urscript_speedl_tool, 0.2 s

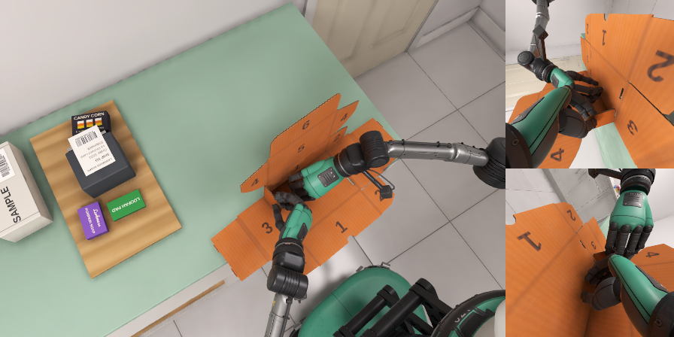R 156 943 300, -27 93 24, -76 -5 -64, 20, tips 14 29 124, 21 65 125, 4 64 126, -12 65 122, -28 67 109. L 85 898 239, -46 57 68, -82 2 -57, 1, tips 15 -38 124, 22 -54 125, 4 -54 124, -13 -49 120, -27 -52 110. Base. Camera 962, 2 94 35, 100 -2 0

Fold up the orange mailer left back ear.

speedl(in_tool([0.000, 0.000, 0.000, 0.00, 0.00, 0.00]), a=5) # right
rq_move(185) # right
set_thumb([0.005, 0.000, -0.001]) # right
set_index([0.000, 0.000, 0.000]) # right
set_middle([0.000, 0.000, 0.000]) # right
set_ring([0.000, 0.000, 0.000]) # right
set_little([0.000, 0.000, 0.000]) # right
speedl(in_tool([0.024, 0.034, -0.074, 0.42, 0.47, -0.14]), a=5) # left
rq_move(247) # left
set_thumb([0.002, 0.012, 0.000]) # left
set_index([0.002, -0.006, 0.000]) # left
set_middle([0.000, -0.006, 0.000]) # left
set_ring([-0.001, -0.012, 0.000]) # left
set_little([-0.001, -0.014, 0.000]) # left
set_base([0.000, 0.000, 0.00])
